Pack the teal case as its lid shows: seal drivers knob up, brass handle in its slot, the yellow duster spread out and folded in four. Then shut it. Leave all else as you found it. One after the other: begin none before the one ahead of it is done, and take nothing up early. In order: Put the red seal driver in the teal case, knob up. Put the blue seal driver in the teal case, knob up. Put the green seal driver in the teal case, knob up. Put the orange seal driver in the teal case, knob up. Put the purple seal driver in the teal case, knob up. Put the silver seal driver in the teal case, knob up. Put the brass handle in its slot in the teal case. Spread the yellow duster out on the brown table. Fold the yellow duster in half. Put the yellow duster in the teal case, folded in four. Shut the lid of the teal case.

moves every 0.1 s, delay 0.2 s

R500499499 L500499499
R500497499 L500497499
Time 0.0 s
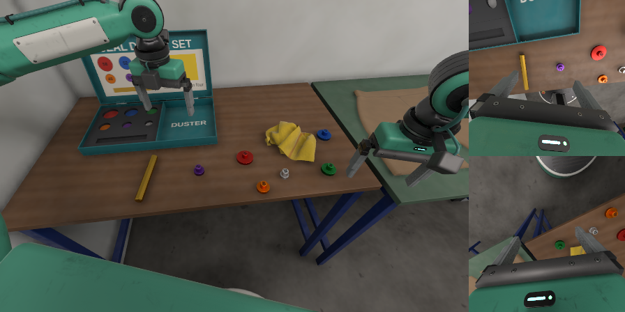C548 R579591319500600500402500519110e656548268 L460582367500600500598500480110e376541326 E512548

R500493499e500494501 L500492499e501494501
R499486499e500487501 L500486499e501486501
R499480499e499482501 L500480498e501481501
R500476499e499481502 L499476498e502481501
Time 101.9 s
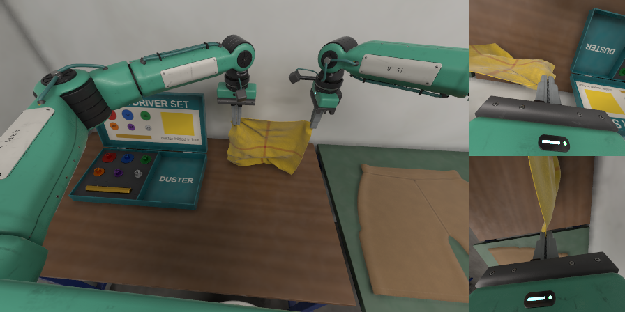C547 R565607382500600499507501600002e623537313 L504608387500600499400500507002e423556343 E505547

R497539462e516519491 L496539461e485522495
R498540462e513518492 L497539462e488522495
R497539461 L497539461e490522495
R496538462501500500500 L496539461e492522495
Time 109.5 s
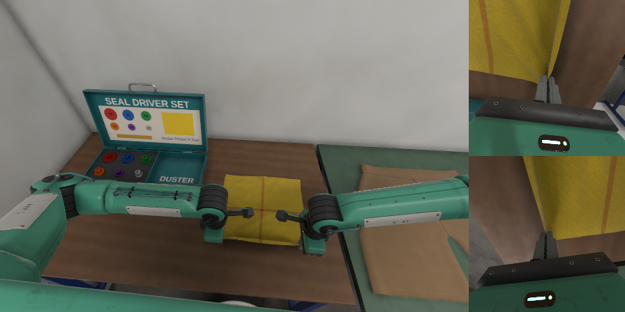C547 R555664313499600500510500600002e639572302 L490664320501600500490500400003e396608320 E505547

R507468538e499475504 L500468537
R507467538 L501468536
R506469537 L500470536
R506476538 L500477537
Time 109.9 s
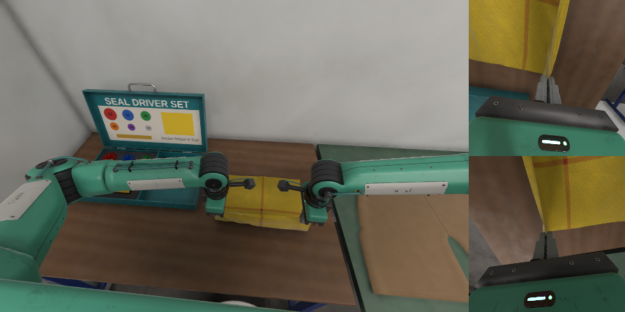C547 R556651329499600500510500600002e639562303 L492650335502600500490500400003e397600325 E505547

R507486539 L500487538
R507503537 L500503536
R506517534e487506514 L500517532
R506524531 L499524530500500502500
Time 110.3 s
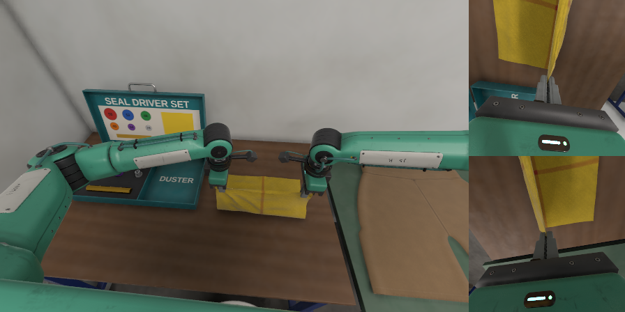C547 R558643346499600500510500600002e636557305 L493643351501600500490500400003e401594330 E505547

R506525530 L498526529
R507526529 L499526528
R507526529 L499526528e514504503
R507526529 L499526529
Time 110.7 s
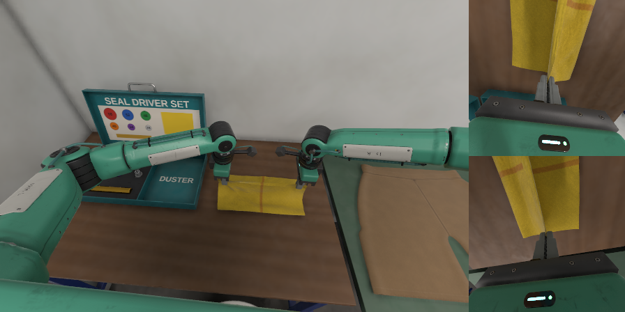C547 R559653360499600499510501600002e630561310 L494653364501600499490499401003e406596331 E505547

R507525529 L498525529
R506521524 L497521523
R505515517 L497516517
R505507509 L496508509
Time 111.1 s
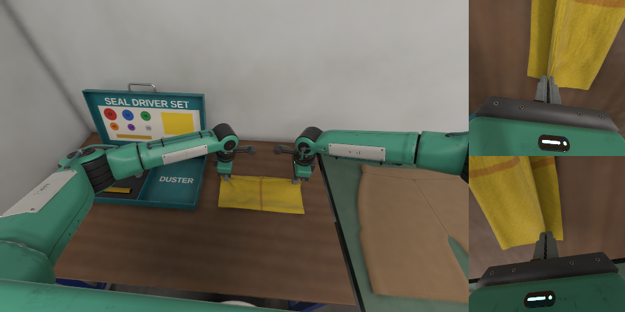C547 R560664371499600500510501600002e623568315 L496664375501600499490499401003e412599332 E505547

R505502502500500499518 L496502502500499501517
hold
L499499499500500501500
hold
